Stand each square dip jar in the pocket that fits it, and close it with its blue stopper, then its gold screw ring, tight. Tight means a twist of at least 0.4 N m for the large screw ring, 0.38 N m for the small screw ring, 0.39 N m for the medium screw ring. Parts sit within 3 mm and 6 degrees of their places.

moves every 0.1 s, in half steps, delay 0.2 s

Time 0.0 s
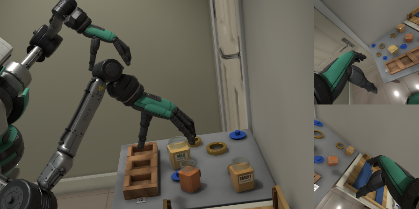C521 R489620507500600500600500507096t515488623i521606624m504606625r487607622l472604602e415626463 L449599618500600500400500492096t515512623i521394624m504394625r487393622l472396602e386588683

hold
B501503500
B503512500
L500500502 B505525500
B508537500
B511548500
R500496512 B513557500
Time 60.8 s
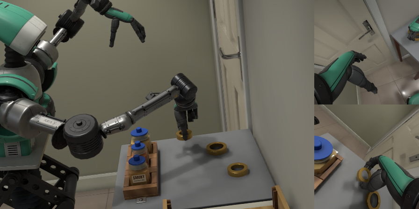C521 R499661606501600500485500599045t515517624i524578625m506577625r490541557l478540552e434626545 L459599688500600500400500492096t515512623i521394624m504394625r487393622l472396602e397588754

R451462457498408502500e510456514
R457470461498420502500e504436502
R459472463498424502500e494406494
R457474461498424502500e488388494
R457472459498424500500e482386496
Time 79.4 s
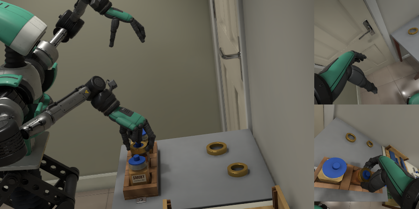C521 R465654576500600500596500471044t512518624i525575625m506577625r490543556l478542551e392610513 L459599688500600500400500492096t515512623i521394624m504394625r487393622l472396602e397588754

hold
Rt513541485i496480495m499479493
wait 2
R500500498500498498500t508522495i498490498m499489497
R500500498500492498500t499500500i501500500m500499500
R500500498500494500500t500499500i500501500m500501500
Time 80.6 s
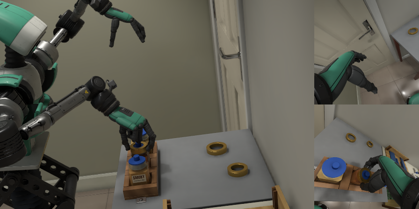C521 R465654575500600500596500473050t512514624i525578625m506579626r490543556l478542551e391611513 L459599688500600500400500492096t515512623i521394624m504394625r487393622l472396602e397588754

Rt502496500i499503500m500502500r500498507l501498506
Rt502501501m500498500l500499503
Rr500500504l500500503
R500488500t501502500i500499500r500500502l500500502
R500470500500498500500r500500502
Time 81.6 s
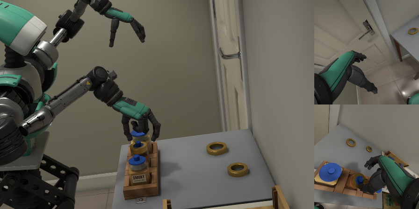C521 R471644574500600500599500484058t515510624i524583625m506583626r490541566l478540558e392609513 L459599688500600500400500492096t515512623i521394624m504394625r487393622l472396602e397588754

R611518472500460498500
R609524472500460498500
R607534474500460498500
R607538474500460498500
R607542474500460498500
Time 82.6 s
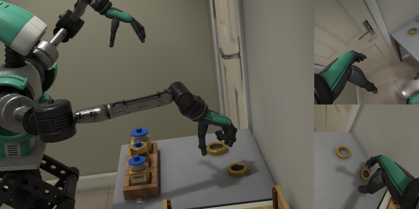C521 R525657561500600500585500552070t515504624i524589625m507589626r490540566l478539559e421607529 L459599688500600500400500492096t515512623i521394624m504394625r487393622l472396602e397588754

R532528493
R514520496500496498500
R504510498
R502506498
hold
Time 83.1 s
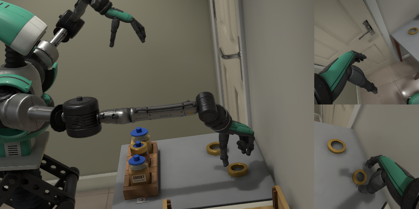C521 R535665559500600500578500563070t515504624i524589625m507589626r490540566l478539559e435613545 L459599688500600500400500492096t515512623i521394624m504394625r487393622l472396602e397588754

hold
hold
hold
R498512500
R498528502
R498538502
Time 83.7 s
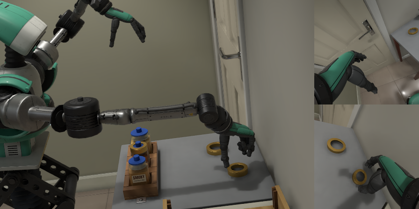C521 R536665559501600500578499563070t515504624i524589625m507589626r490540566l478539559e435614545 L459599688500600500400500492096t515512623i521394624m504394625r487393622l472396602e397588754

R500534502t500504500i500497500m500497500
R500522500t500509500i500492500m500492500
R500512500t500502500i500499500m500499500
Rt500507500i499497500m500497499r500501499l501500499
Rt500501500i500498500m500497500r500501500l501500500
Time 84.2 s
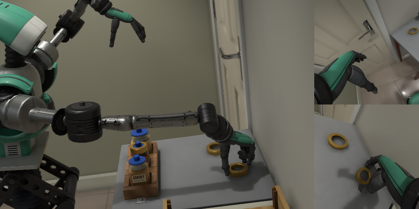C521 R535673559500600500578500563063t515508624i524586625m506586626r490540566l478539559e435617545 L459599688500600500400500492096t515512623i521394624m504394625r487393622l472396602e397588754

Rt500504500i500495500m500495500
Rt500504500i500495500m500495500r500500501l500500501
Rt500499500i500495500m500500499
Rt500506500i500498500m500498500r500500499
Rt501513499i499496500m500495499r500500497l500500498
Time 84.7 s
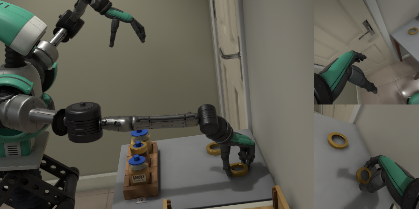C521 R535673559501600500578499563055t515512624i524581626m506581625r490540566l479539560e435617546 L459599688500600500400500492096t515512623i521394624m504394625r487393622l472396602e397588754

R496492500500496502500t501520497i499494499m500491498l501500497
R492478500500486502500t501518497i499492499m500492498r500500497
R478462498500466500500t501518497i499490499m500490498r500500497l501501497
R456454495498438500500r500500497
R434452493498414500500r500500497l500500498
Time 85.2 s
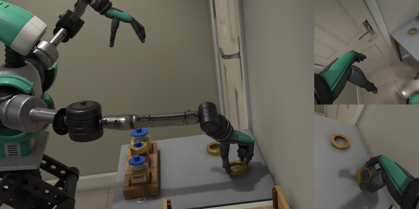C521 R534670559500600500574500568052t515514624i524581625m506581625r490540563l479539557e436617546 L459599688500600500400500492096t515512623i521394624m504394625r487393622l472396602e397588754

R420452494500400502500r500500497l500500498
R412452494500392502500
R406452494500390502500r500501497l500501498
R410456496500394502500
R414462494498404504500e489478472
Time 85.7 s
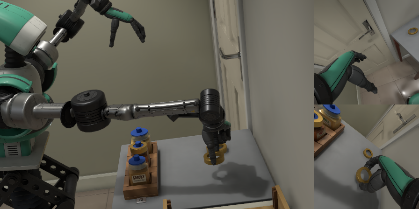C521 R517659557501600500503500600052t515514624i524581625m506581625r491540559l479540554e440613554 L459599688500600500400500492096t515512623i521394624m504394625r487393622l472396602e397588754

R420466494498410504500r499501499l500501499e475470450
R426472491498420504500e469454449
R436476493500430504500e473442469
R440478495500436504500r500501499l500501499e474434479 Le500500500
R432478493500426504500e466428479
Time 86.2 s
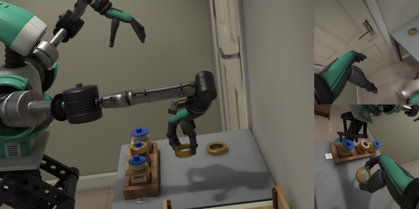C521 R498650556502600499431502573052t515514624i524581625m506581625r490542557l478541552e437605548 L459599688500600500400500492096t515512623i521394624m504394625r487393622l472396602e397588754

R416474490500408502500e453416473
R406472488500398502500e439420465
R402474488500398504500e433436459
R414484492500410504500e439458461
R432494493498430502500e447478463
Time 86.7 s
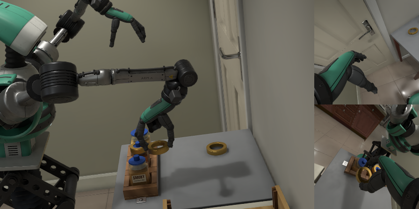C521 R479643554502600500400502507052t515514624i524581625m506581625r490542556l478542551e426586541 L459599688500600500400500492096t515512623i521394624m504394625r487393622l472396602e397588754

R454504497498454502500e465494473
R472508497500476502500
R486510498
R494508498
hold
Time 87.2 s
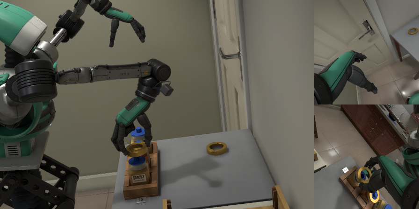C521 R466643553501600500407501462052t515514624i524581625m506581625r490542556l478542551e414581533 L459599688500600500400500492096t515512623i521394624m504394625r487393622l472396602e397588754

hold
hold
R498512504e504516494
R496524508e506528488
R498532506e508532488
R500528502e506528490
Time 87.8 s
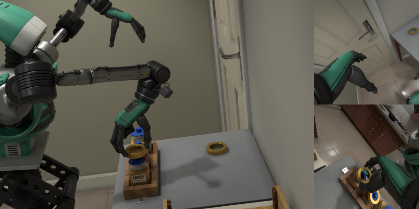C521 R465644553500600500407501462052t515514624i524581625m506581625r490542556l478542551e414582532 L459599688500600500400500492096t515512623i521394624m504394625r487393622l472396602e397588754

R498524500
R498516500
R500508500
hold
hold
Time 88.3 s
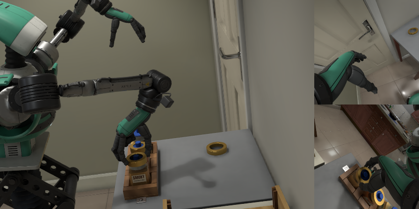C521 R465651554500600500407500463052t515514624i524581625m506580625r490542556l478542551e415588530 L459599688500600500400500492096t515512623i521394624m504394625r487393622l472396602e397588754

hold
R500502500500522500500e504514496
R500504500500550500500
R502504500500580500500e496530484
R502504500500600498500
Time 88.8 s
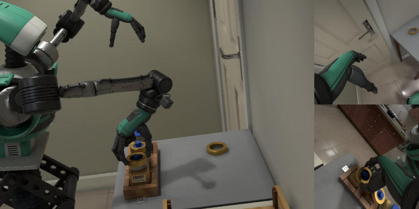C521 R465651554500600500404500471052t515513624i524580625m507580625r490542556l478542551e416589529 L459599688500600500400500492096t515512623i521394624m504394625r487393622l472396602e397588754

R502504500500610498500
R504504500502612500500
R504504500502612500500e447548455
R504504500502614500500
R502504500500614500500
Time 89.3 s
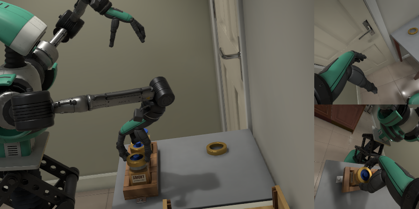C521 R465651553500600500416500555052t515513624i524580625m507580625r490542556l478542551e411596523 L459599688500600500400500492096t515512623i521394624m504394625r487393622l472396602e397588754

R502504500500614498500
R502504500500612498500
R502504500502612500500
R504504500502612500500
R504504500500612500500e416564492
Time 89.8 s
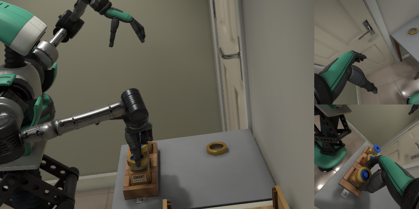C521 R465651553500600499498501600052t515513624i524580625m507580625r490542556l478542551e392609513 L458599688500600500400500492096t515512623i521394624m504394625r487393622l472396602e397588754

R502504500500612498500
R502504500500612498500
R500504498500612500500
R500504500500612500500e476516504
R502504500500612500500
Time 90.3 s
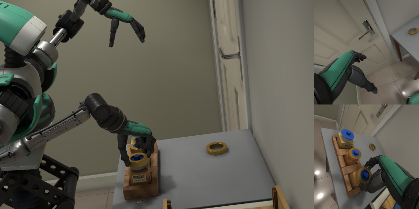C521 R465652553499600499581501558052t515513624i524580625m507580625r490542556l478542551e372623511 L458599688500600500400500492096t515512623i521394624m504394625r487393622l472396602e397588754

R500504500500612500500
R500504500500612500500
R500504498500612502500
R500504498498612502500
R500506498498614502500
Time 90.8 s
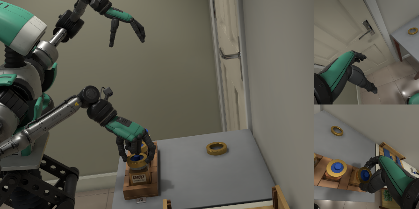C521 R465652553500600501594500466052t514513624i524580625m507580625r490542556l478542551e373621510 L459599688500600500400500492096t515512623i521394624m504394625r487393622l472396602e397588754

R498506500498614502500e611434530
R498504500500614502500e603432538
R498504498498612502500
R498504498498612504500e581430550
R498504500500612504500e567424555
